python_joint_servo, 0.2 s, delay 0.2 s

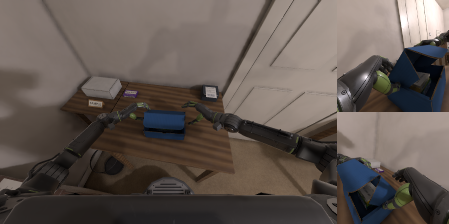R joints 45 60 -76 107 49 2 42, 469 -107 904, 17 68 -72, 80 33 49, 84, tips 15 -2 125, 21 99 126, 4 96 126, -12 96 122, -28 98 106. L joints 21 38 -33 77 137 -46 -72, 502 132 870, 10 -80 -59, -63 41 -66, 44, tips 17 -21 123, 21 -81 125, 4 -78 125, -12 -76 121, -27 -78 109. Torso joints 449. Base. Head 0 52. Camera 97 0 1411, 61 0 -79, 0 -100 0
right.servo_j([0.780, 1.039, -1.332, 1.874, 0.852, 0.029, 0.731])
right.gripper.move(0.084)
right.move_thumb(0.015, -0.002, 0.125)
right.move_index(0.021, 0.099, 0.126)
right.move_middle(0.004, 0.096, 0.126)
right.move_ring(-0.012, 0.096, 0.122)
right.move_little(-0.028, 0.098, 0.106)
left.servo_j([0.373, 0.666, -0.578, 1.349, 2.391, -0.802, -1.249])
left.gripper.move(0.044)
left.move_thumb(0.017, -0.021, 0.123)
left.move_index(0.021, -0.081, 0.125)
left.move_middle(0.004, -0.078, 0.125)
left.move_ring(-0.012, -0.076, 0.121)
left.move_little(-0.027, -0.078, 0.109)
torso.move(0.449)
base.move(0.000, 0.000, 0.000)
head.move(-0.001, 0.909)

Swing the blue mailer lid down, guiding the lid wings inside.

right.servo_j([0.595, 1.015, -0.907, 2.169, 0.636, -0.645, 0.973])
right.gripper.move(0.096)
right.move_thumb(0.015, -0.010, 0.124)
right.move_index(0.021, 0.103, 0.125)
right.move_middle(0.004, 0.103, 0.125)
right.move_ring(-0.013, 0.105, 0.122)
right.move_little(-0.028, 0.103, 0.104)
left.servo_j([0.369, 0.656, -0.577, 1.338, 2.390, -0.805, -1.263])
left.gripper.move(0.050)
left.move_thumb(0.015, -0.012, 0.124)
left.move_index(0.021, -0.080, 0.125)
left.move_middle(0.004, -0.081, 0.125)
left.move_ring(-0.012, -0.080, 0.121)
left.move_little(-0.027, -0.083, 0.109)
